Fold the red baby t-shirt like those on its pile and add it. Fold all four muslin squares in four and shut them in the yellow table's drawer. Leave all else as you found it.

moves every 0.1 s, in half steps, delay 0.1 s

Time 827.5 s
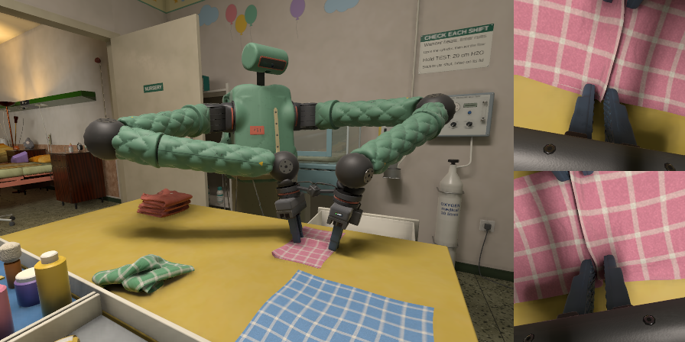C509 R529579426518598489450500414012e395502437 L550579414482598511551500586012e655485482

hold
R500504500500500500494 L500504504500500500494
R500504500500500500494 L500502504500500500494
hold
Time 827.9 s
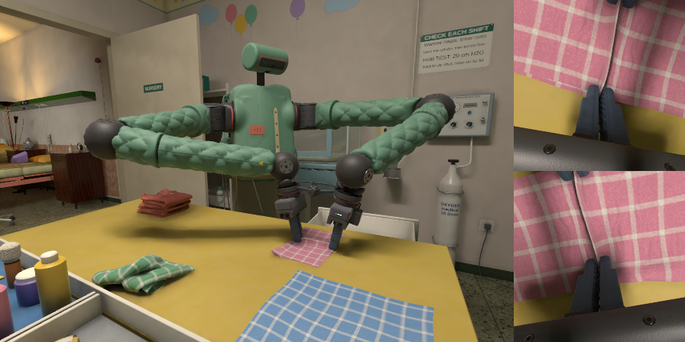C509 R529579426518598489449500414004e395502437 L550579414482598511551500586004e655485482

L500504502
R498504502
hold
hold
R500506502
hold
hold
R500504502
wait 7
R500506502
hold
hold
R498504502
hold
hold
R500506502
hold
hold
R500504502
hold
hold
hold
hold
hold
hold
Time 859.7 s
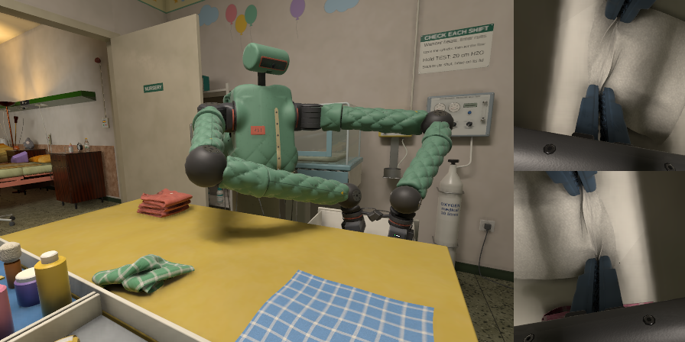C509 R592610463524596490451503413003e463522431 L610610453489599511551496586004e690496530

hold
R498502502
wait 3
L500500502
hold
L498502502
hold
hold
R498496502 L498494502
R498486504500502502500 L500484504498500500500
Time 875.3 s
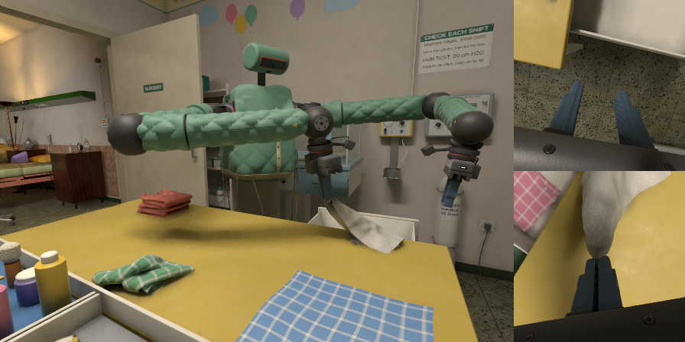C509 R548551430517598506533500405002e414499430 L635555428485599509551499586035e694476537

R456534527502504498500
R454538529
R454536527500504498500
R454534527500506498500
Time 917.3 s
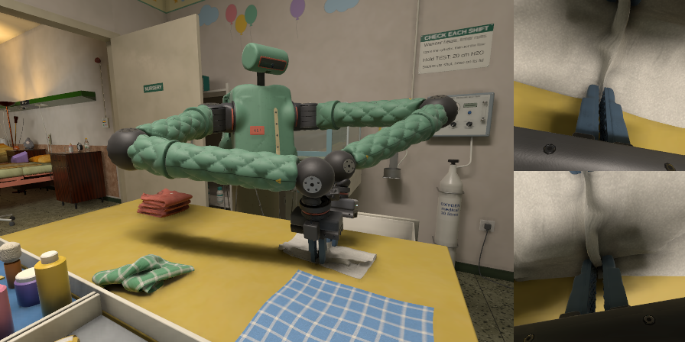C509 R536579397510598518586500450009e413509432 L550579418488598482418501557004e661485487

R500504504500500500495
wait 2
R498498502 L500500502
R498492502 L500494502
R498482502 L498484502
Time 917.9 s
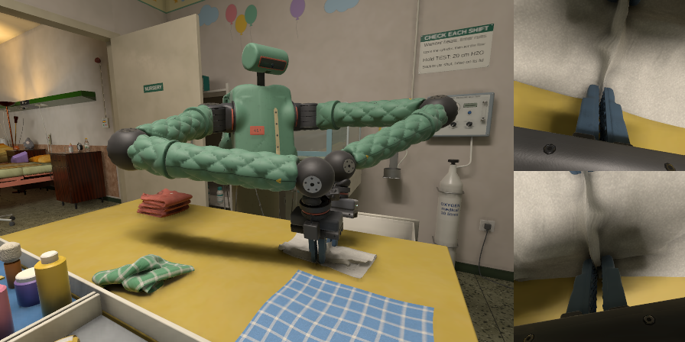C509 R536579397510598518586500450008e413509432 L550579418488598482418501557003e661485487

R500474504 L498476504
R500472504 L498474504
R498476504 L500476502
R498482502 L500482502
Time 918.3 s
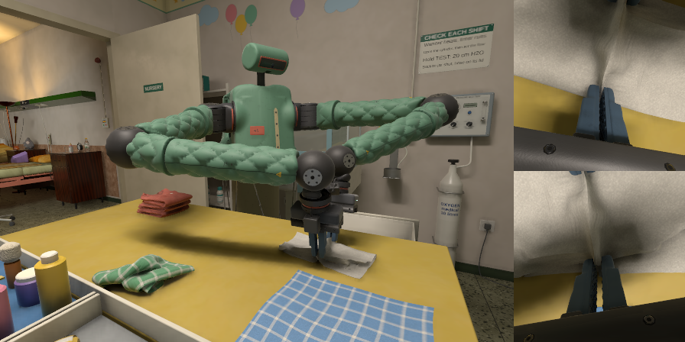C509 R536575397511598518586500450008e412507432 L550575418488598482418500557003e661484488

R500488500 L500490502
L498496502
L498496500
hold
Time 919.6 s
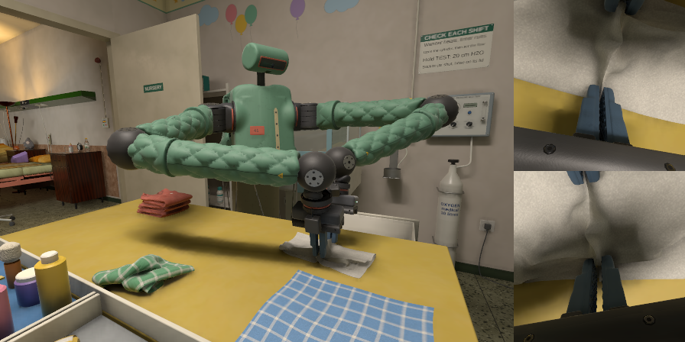C509 R537576399510598518586500450008e413508432 L550577418488598482418501557003e661485487

R500498504500500500504
hold
R498496502500500500510
hold
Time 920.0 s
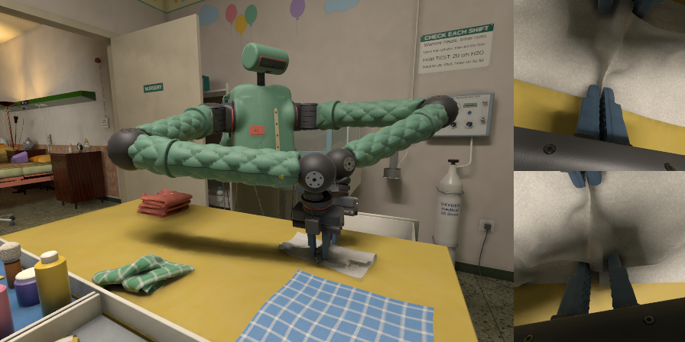C509 R537577400510598518586500450029e413509432 L550577418488598482418501557003e661485487

R498494500
R496484494
R492474490498500500500
R492480488494500502500e508488496
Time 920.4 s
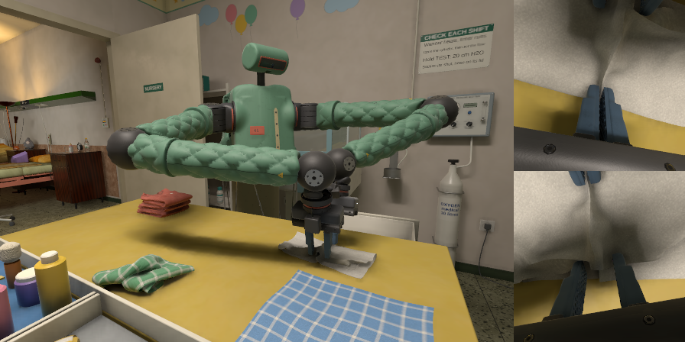C509 R537575399510598518586500450030e413508432 L550577418488598482418500557003e661485487

R492492490490500504500e514488494
R494500492488500506500
R494502494488500506500
R496500496492500504500
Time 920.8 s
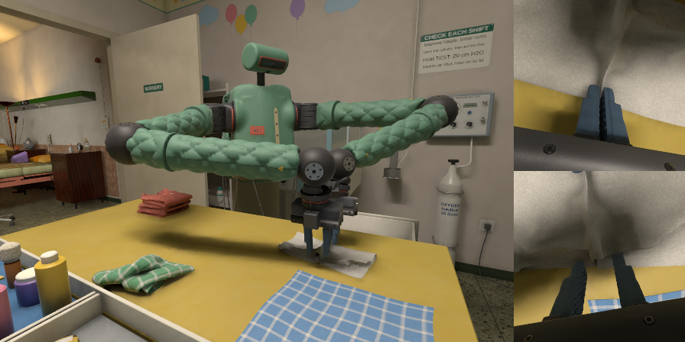C509 R535574396507599511586499450030e412505432 L550577418488598482418501557003e661485487

hold
hold
R498504502496500502500
R498512502494498506497
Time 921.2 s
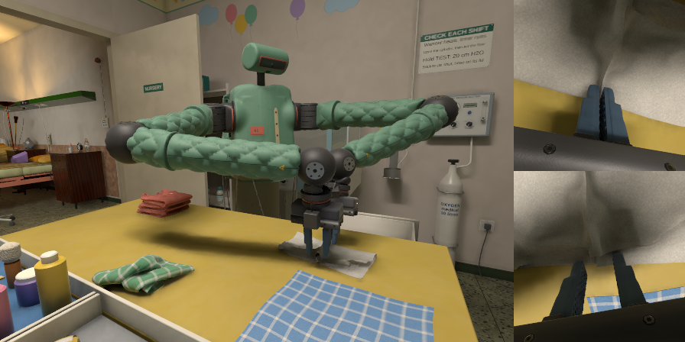C509 R535574396506599509586499450030e413504431 L550577418488598482418500557003e661485487

R500518500492498506500
R500516500492498506500
R498510502
hold
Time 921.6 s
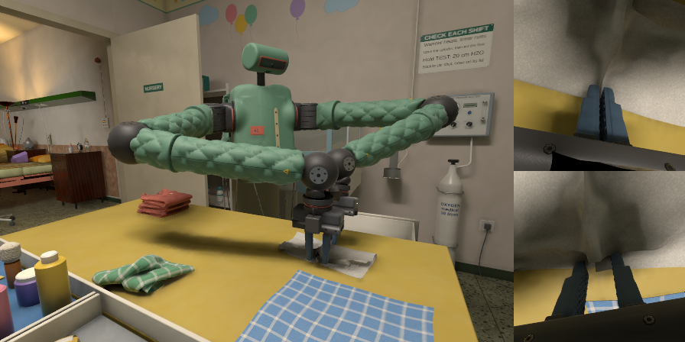C509 R535578396501600504587501451027e414504431 L550577418488598482418500557003e661485487

hold
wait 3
R500498502
R500500502
R498502502
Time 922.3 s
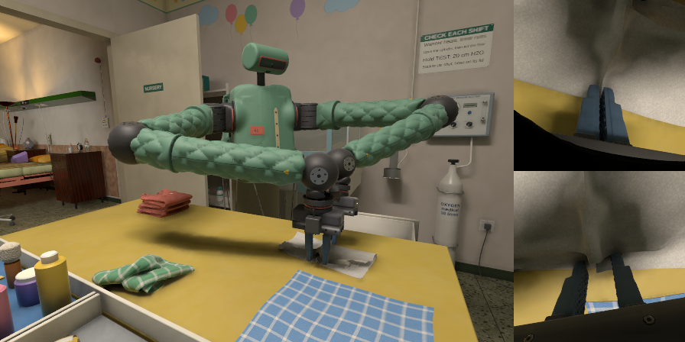C509 R535578396501600504587501451027e414504431 L550577418488598482418500557003e661485487

R498504502
R498504502500500500496
R500504502
R500504502500500500490
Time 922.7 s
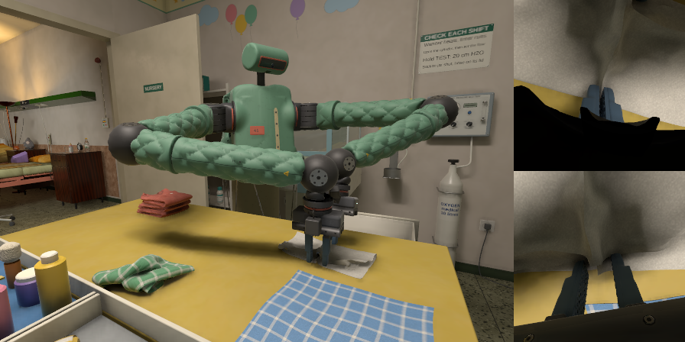C509 R535579396501600503587500451027e414505431 L550577418488598482418501557003e661485487

hold
hold
R498502502
R498502502500500500495
hold
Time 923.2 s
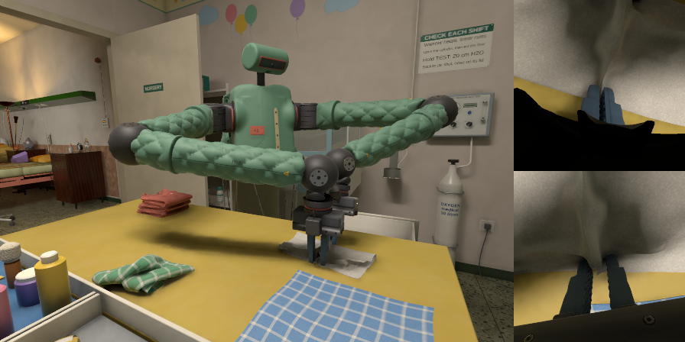C509 R535579396502600503587500451012e415505431 L550577418488598482418500557003e661485487

hold
R498504502
R498504502500500502494
R496502502500500502494
hold
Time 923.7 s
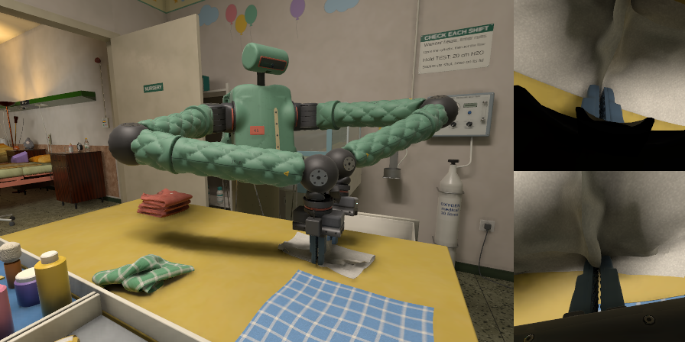C509 R535579396502600503587500451004e415505431 L550577418488598482418501557003e661485487

hold
R498504502
hold
R498502502
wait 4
R498504502
hold
R498502502
hold
hold
R498504502
hold
R498502502
hold
hold
hold
R498504502
hold
R498502502
hold
hold
R498504502
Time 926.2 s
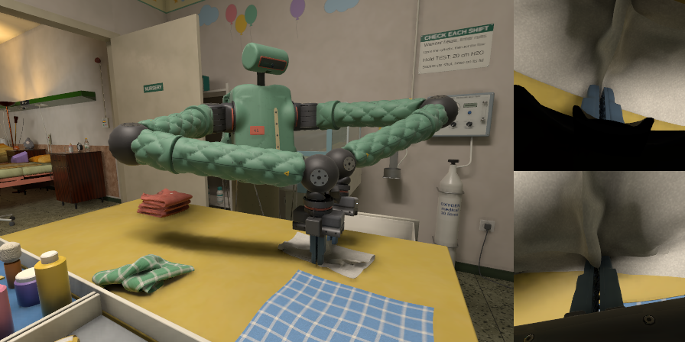C509 R535579396501600503587501451004e415505431 L550577418488598482418500557003e661485487

hold
R498502502
hold
hold
hold
R498504502
hold
R498502502
hold
hold
R498504502
hold
R498502502
hold
hold
R498504502
hold
R498502502
hold
hold
R498504502
hold
R498502502
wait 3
R498498502 L498494502
R498492502 L498488502e494496494
R498482502500500500495 L500482502
R500472504 L500476502
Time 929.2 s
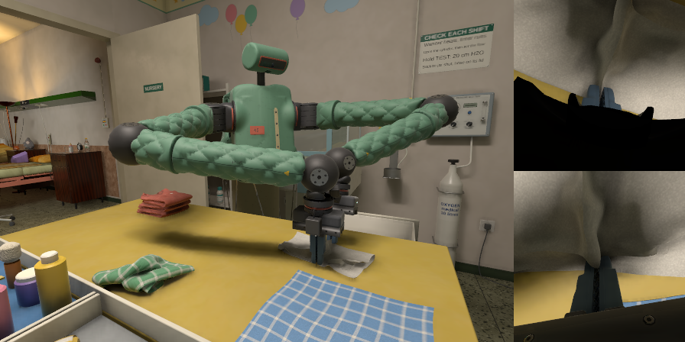C509 R535579396501600503587501451003e415505431 L550576418488598482418500557003e661485487

R500470504 L498476504
R500470502 L498476502
R498474502 L500480500
R498478502 L500482500
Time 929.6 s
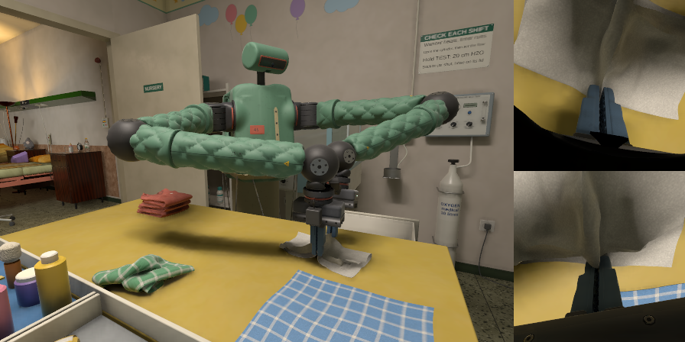C509 R535573396501600503587501451002e414502431 L550572418488598482418501557003e662482488

R500484502 L498486502
R500488502 L498490502
L498494502
hold
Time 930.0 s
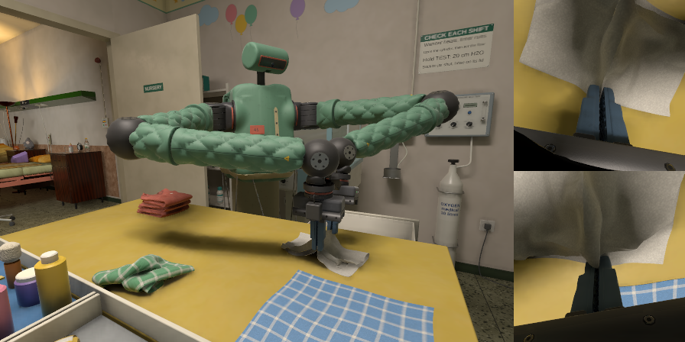C509 R535570396501600503587501451002e414501431 L550570418488598482418501557003e662481488

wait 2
R498486502 L500486502
R498472502500502498500 L500472502502500500500
R500454502500504498500 L498458502e498484498
R500444502502506498500e506484496 L498448502500498500500e496478498
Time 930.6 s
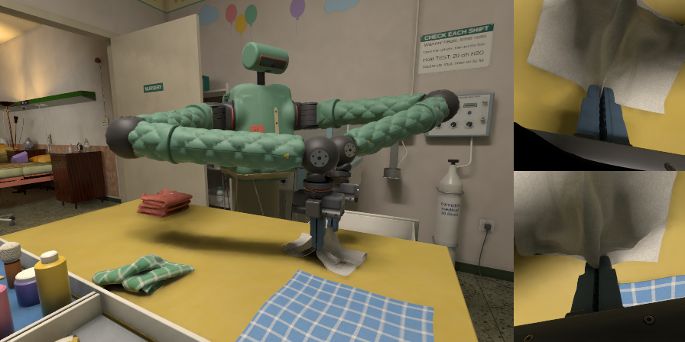C509 R535568396501600503587500450002e413500431 L550567418488598483418500557003e662480488

R500440504504510498500e506480496 L500442504500498500500e498476500
R500440504504512496500 L502440502
R502440506504514496500 L506442504502504500500
R506442508506514496500 L512444504500510500500
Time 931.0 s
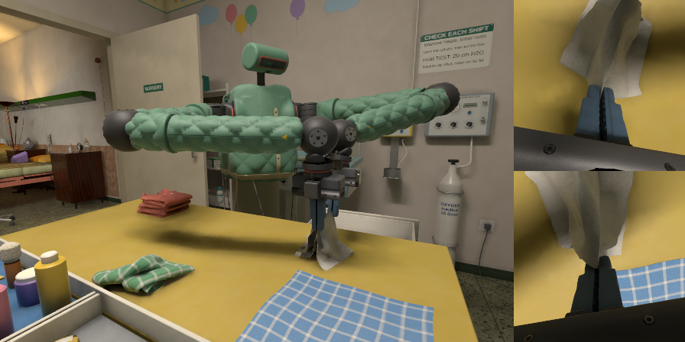C509 R535557396504600505583500445002e412495430 L550556418488598483417500556003e663474490

R510448514506518496500 L520448504500516500500
R512456520506522496500 L528456506500522500500
R514470524506526496500 L534470506500526500500e516496520
R516486524504528496500e512502498 L536484506500530500500e516502520
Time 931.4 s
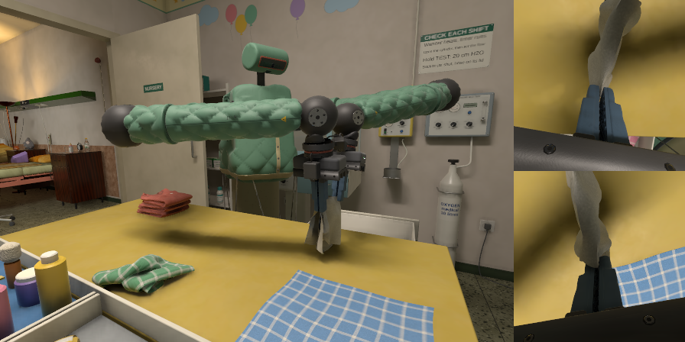C509 R537546398508599508576500435002e412493430 L554546418486598485424500565003e667470494

R518494524502528498500 L534494502500530500500
R518494524502530498500 L536496500500530500500
R520496526502530498500 L534498500500530500500
R520496524502530496500 L534496500500530498500
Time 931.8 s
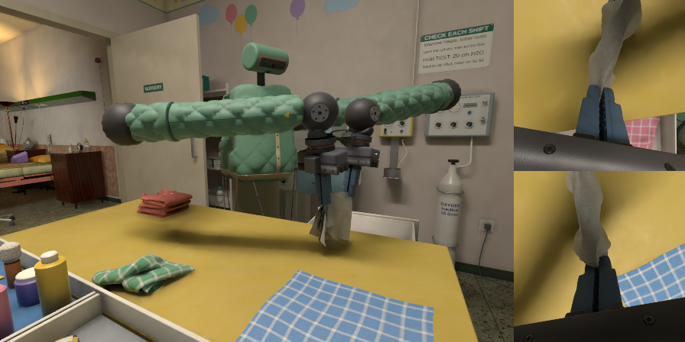C509 R541545403511599508561500420002e412492430 L562545419483598488440499580003e671470500

R520494524500530498500 L532496500500530498500
R518496524500530498500 L532496500500528498500
R520496522500530498500 L532496500500528500500e504506506
R520496524502528498500e518504496 L530496498500530500500
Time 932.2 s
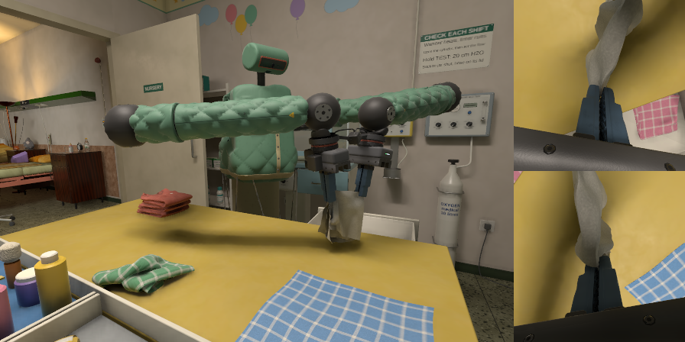C509 R546544408514599506542500409002e414493430 L570544418482598492458500591003e675472504

R520496524502528498500 L530496498500530498500
R520496524500530498500 L530496498500530498500
R522498524500532498500 L528498500500530498500
R522496524500530498500 L526496500500530500500
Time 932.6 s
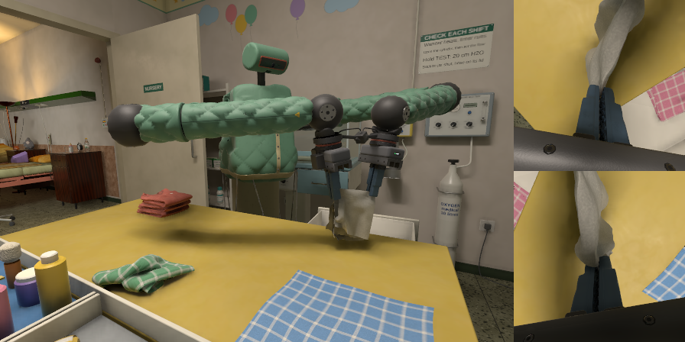C509 R550544412516599503521500402002e416493429 L576544417481598496479500598003e677472507

R524498526500530498500 L526496500500530498500
R522498524498528498500 L524496500498528498500
R522498526498530498500 L522498500498528498500
R524496524496530498500 L524498500496528500500
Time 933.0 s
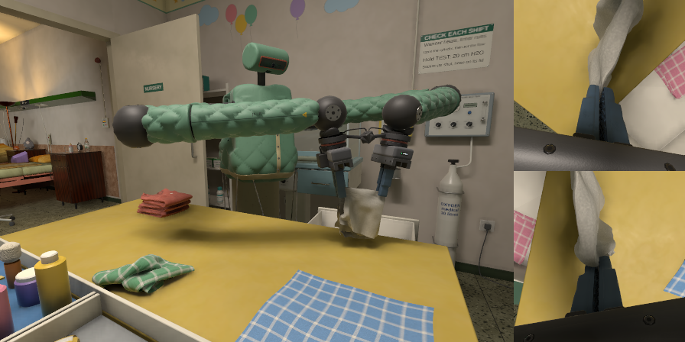C509 R556544417518598499500499400002e420494428 L582544417481598500501500600003e679473509

R526498526494530498500e532498494 L522498500494528500500
R526498524494528498500 L522496500494526500500
R524498524494528500500 L520496500494526500500
R524496524492528500500 L520498498492526500500e502508502
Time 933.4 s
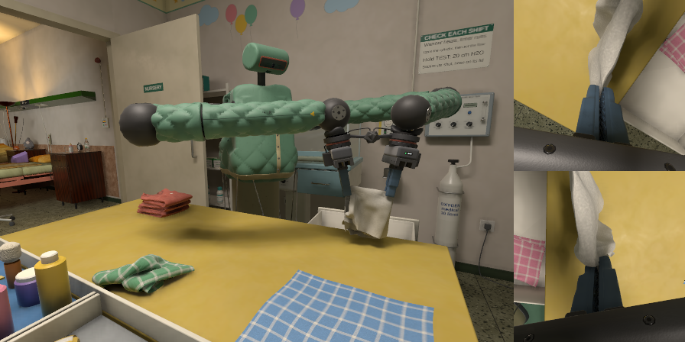C509 R562544422518598492478496402002e425492427 L588544417481598500521504598003e680475511

R526496524492528500500 L518498500492524502500e504504506
R526498524492528500500 L518498500492524502500
R524500524492526502500 L514498500492522502500
R518496520492522502500 L510496500492518502500
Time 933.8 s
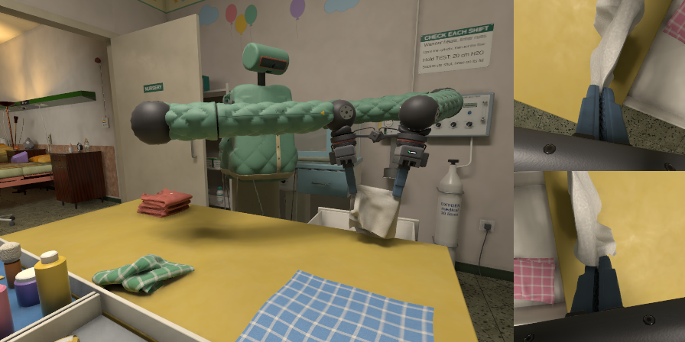C509 R568545426515597483459491409002e434492426 L592545416480598499538509592003e683475515

R514498516494516502500 L506498502494514502500
R508498510498510502500 L504498502498510500500
hold
hold
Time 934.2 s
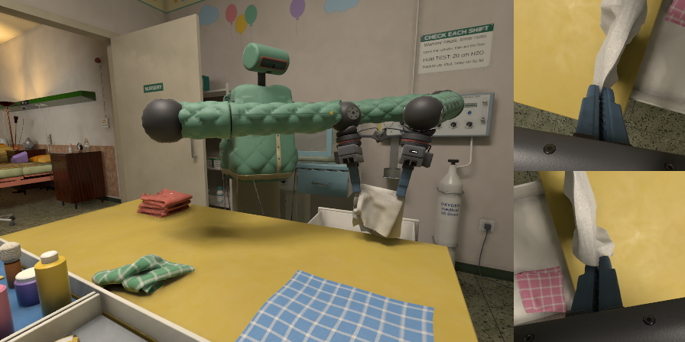C509 R571545429511597478448486416002e440491425 L594545416478598497548513587003e684477516

hold
hold
hold
hold
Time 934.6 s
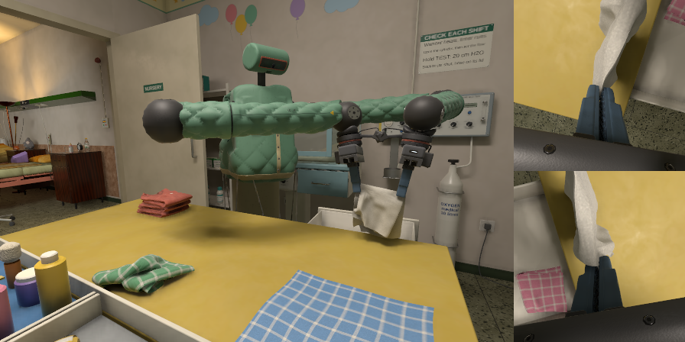C509 R571545429511597478448487416002e440491425 L594545416478598498548513587003e684477516

hold
R498498502498502498500
hold
R498496502500500500500
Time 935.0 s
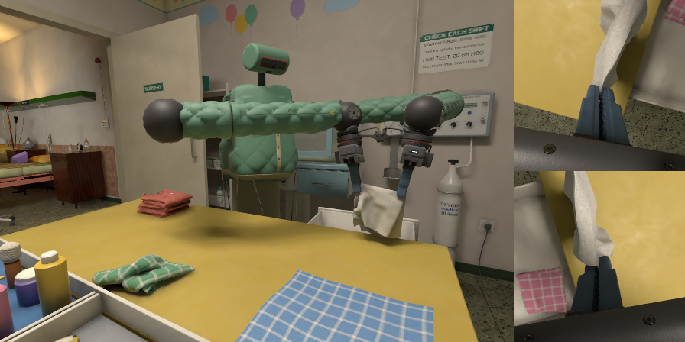C509 R571545429511597477448486416002e440491425 L594545416478598498548513587003e684477516

hold
hold
hold
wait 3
R500498510 L500496508498500502500
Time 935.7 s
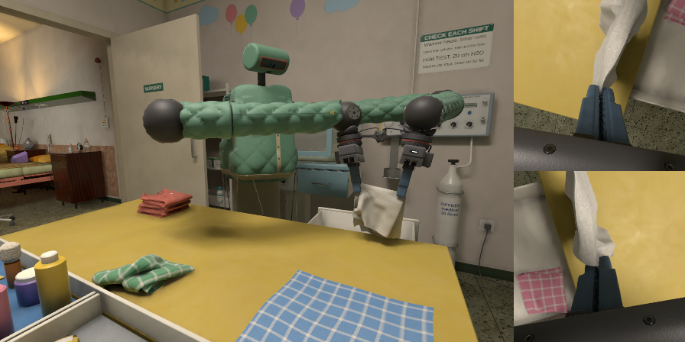C509 R571545429511597478448486416002e440491425 L594545416478598498548513587003e684477516

R504498518498500500500 L504496516496500502500
R510498526496502502500 L510498528496500502500
R514498532494502504500e532496498 L510500534494498502500
R514502536494502504500e538496500 L512502536494498504500e516510532
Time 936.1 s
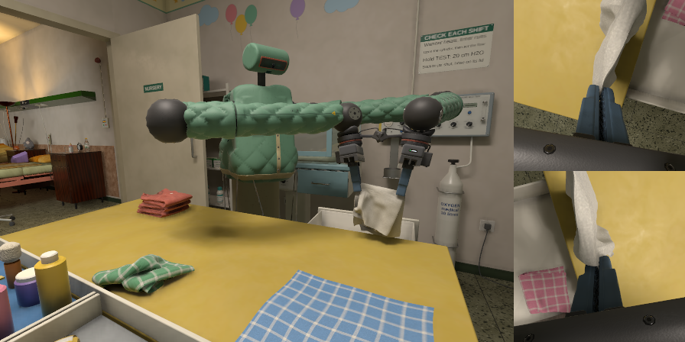C509 R573545433510597476447484417002e443491425 L596545420477597495548516586003e686477520

R514504536494502504500e538498500 L512502536492498504500
R512506534492502504500 L514504532492498504500
R512510534490502506500 L512512534490498506500
R512514528490502506500 L512514528488498506500
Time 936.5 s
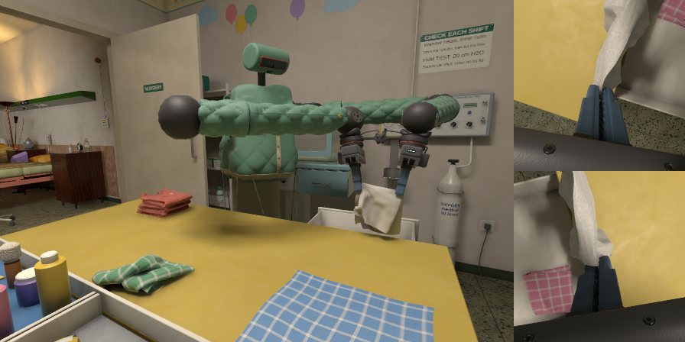C509 R576547440506595470447478418002e450489425 L599547426474596489546522586003e691479530

R512520524490502506500 L510520524488498506500
R508526520490504506500 L508526520490498506500
R506530518488504506500 L506528516490498506500
R504534514488504506500 L504532514488498506500
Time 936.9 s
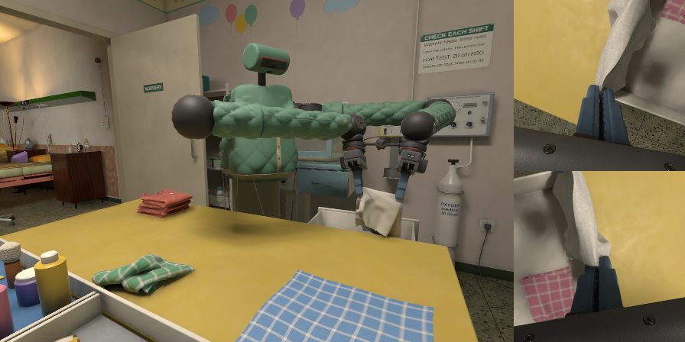C509 R579552445501593464446470421002e458489425 L602552431470593481543531585003e695483539

R504532512488502506500 L502534512488498506500
R500532508490502506500 L502534508490498506500
R500534506490502506500 L500534506490498506500e502516510
R498536504490502506500 L498536504490498506500
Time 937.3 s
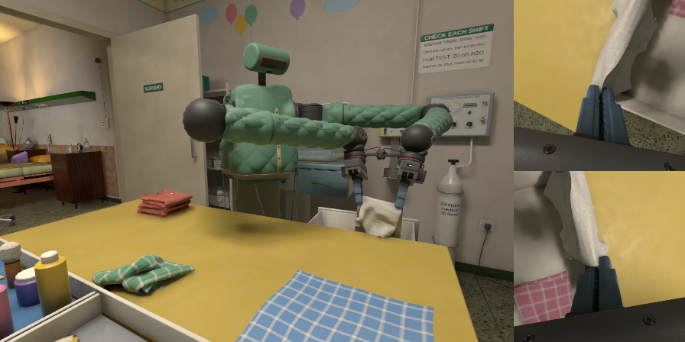C509 R580559446496590456447461425002e465491426 L603559433466590473540540583003e697487546

R498534502490502504500e530510506 L498534504490498506500
R498536502490502504500 L498536504490498506500
R500536504490502504500 L498536502490498504500
R498536504490502506500 L498536502490498504500
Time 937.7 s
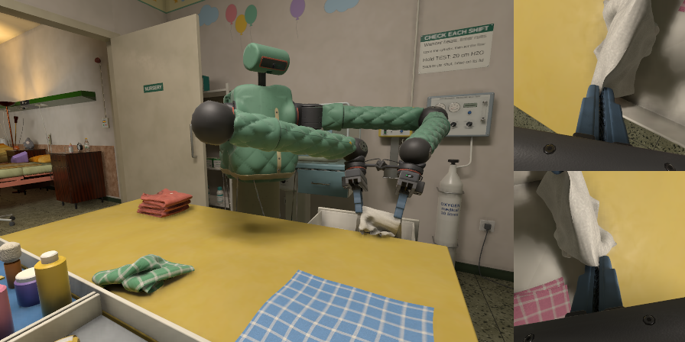C509 R580567447492586450447454429002e470493427 L603567433462586467537547580003e698490549

R498536502492502506500 L498534500490498504500
R498534500492502504500 L498534500492498504500
R496536500492502504500 L496536502492498504500
R498534504492502504500 L498534504492498504500
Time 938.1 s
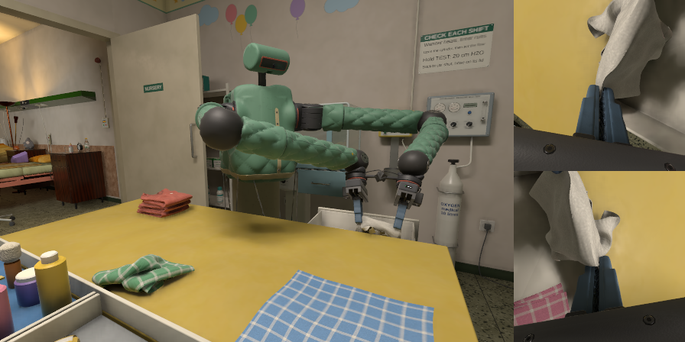C509 R580576447488583445448448433002e475497428 L603575433460583461534553577003e698494551

R502534510494502502500e526520508 L502534510494498504500
R508530518 L508530516
R510522524498500502500 L510524524498500502500
R514518530 L512516530498500500500
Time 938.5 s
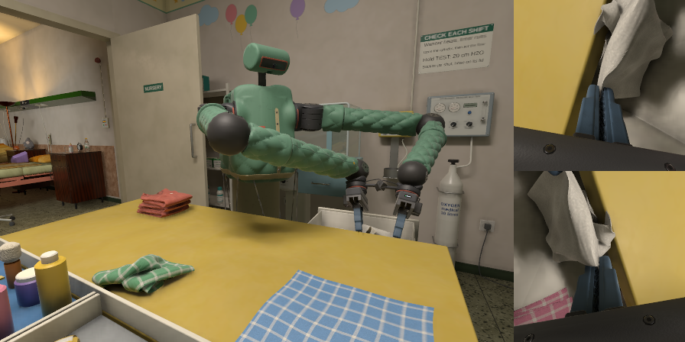C509 R582583449486581442448445435002e479500430 L604583435459581458532556576003e698497554

R516512534 L514510534e504498522
R516510534 L516510536
R516510534500500498500 L516510534
R514510530 L514512530502500498500
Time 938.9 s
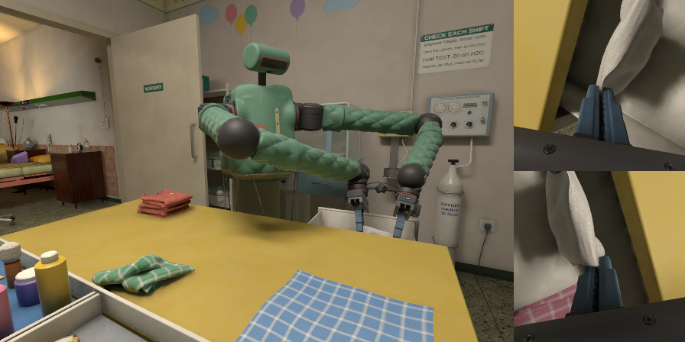C509 R585586455486580442449444435002e486504432 L608586442458580457532557575003e700497560

R512506524502500498500 L512508524
R508504518 L506504518502502500500
R506502514 L502502514502502500500
hold
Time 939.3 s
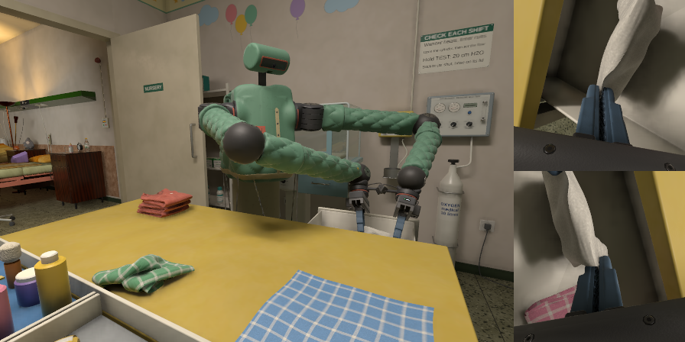C509 R588588460486581443448445435002e489507433 L611588446458581458533556576003e701497565

hold
hold
L498496502
hold
R496496502
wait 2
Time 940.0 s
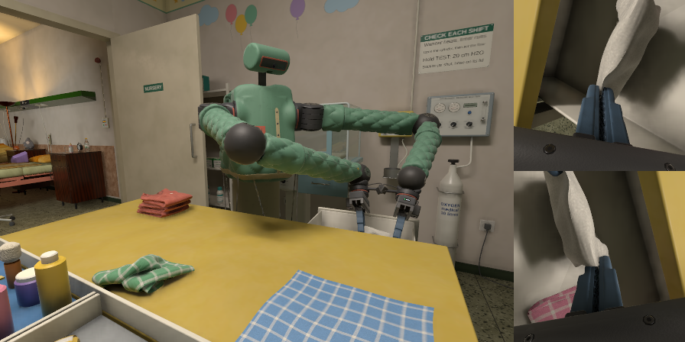C509 R588588460486581443448445434002e490507434 L611588447459581459533556576003e701497566

hold
R500502506502500498500 L502500506500500498500
R504506512 L506504512502500498500
R508510518504498498500 L508510518506500496500
R512512522506498496500e510514506 L510512522508500494500
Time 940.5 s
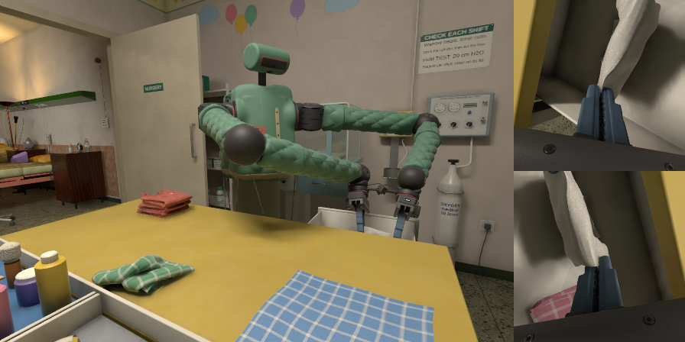C509 R589589461487582444448446434002e490508434 L612589448459582459534555576003e701497566

R512516524508498494500 L512516524508502494500
R512518524508498494500 L512516526508502494500
R510518524510496494500 L510518524510502494500
R510520522510496494500 L508518522510502494500
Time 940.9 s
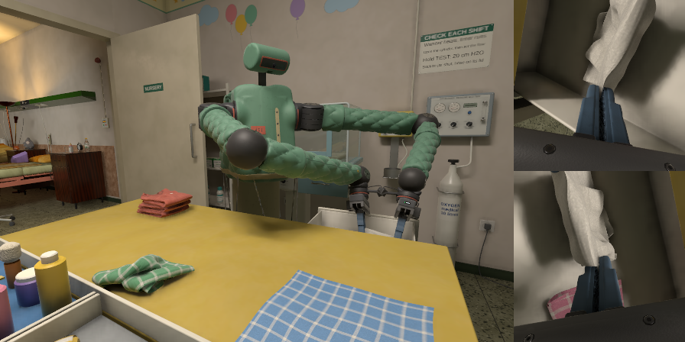C509 R592593466490585448447451431002e491512435 L615593452462585464536549579003e701497568

R508520522510498494500 L508522522510502494500
R510522522510498494500 L508522522510502494500
R510522520512498494500 L508520522512502494500
R510522520512496492500 L508520520512502492500
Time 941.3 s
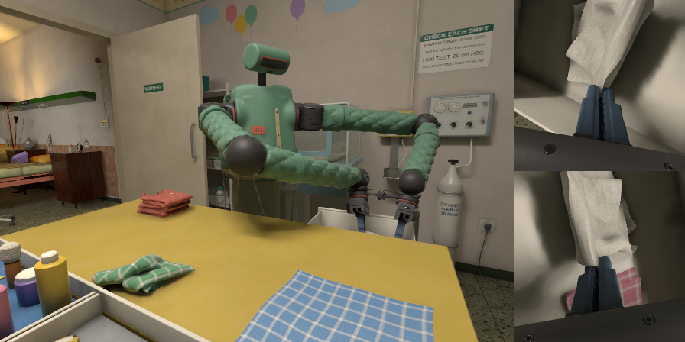C509 R594597470495589454447459426002e490517436 L617597457465589471539542582003e701497568

R508520520512496492500 L508522520514504492500
R508522520514496490500e490526504 L508522520514504492500e496500474
R508518516514498492500 L508518518512502492500
R506514514512498494500 L506514514512502492500
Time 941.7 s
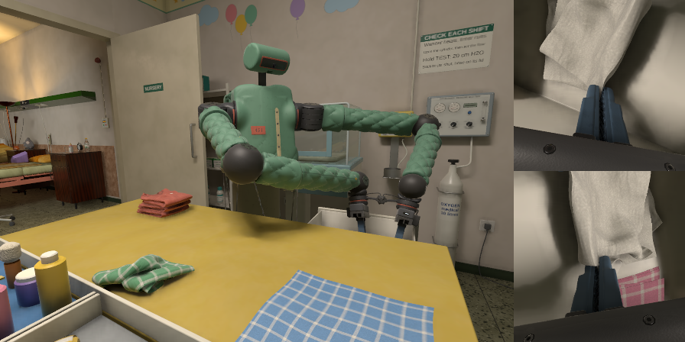C509 R596603474501593462447469421002e488522437 L619603461470593481543532584003e701497565

R504510512508498494500 L504512512510502494500
R500508508506498496500 L502506506506500496500
L500502504
R498498502
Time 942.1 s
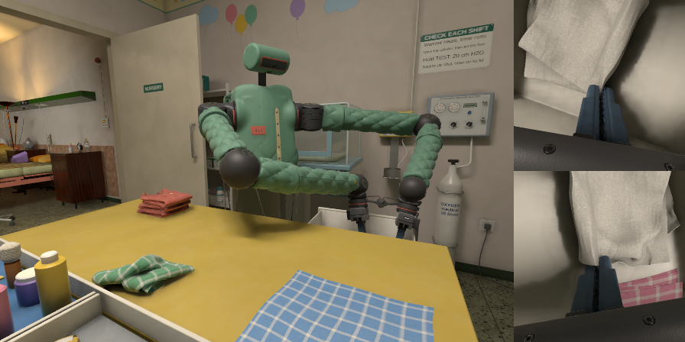C509 R598606476505595469447476419002e486526437 L621606463473596487545524586003e700497563

hold
hold
R500498504500500498510 L500496506500502500506
R502498508502500498516 L502496510502502500515
R504496510 L502496510
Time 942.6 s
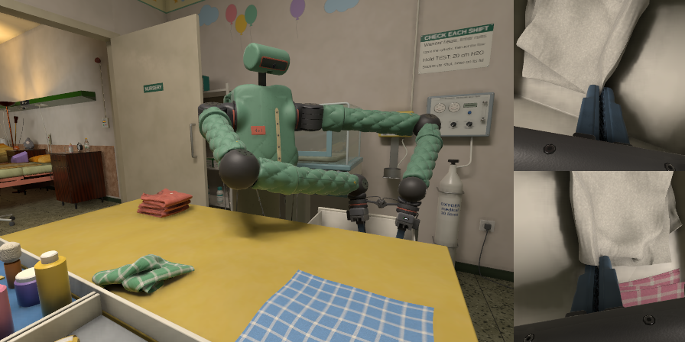C509 R598606476506595469447477419002e485526437 L621606463474596488545524586003e700497563

R504496510502498498516 L502496510502500498517
R504496510502498498500 L502496510504502498500
R502496510504500498500 L502496510504502498500
R502496510504500498500 L502496510504502496500
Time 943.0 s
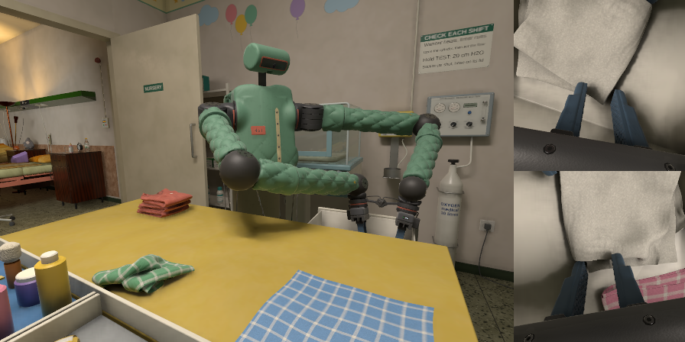C509 R599606478507595471447479418028e486527437 L622606465474596490546522586028e700497564

R504494512506498496500 L504494512506502496500
R506490514508498496500 L504488514508502496500
R506486514508498496503 L506484514506500496503
R506482516506498496500 L506482516506500496500
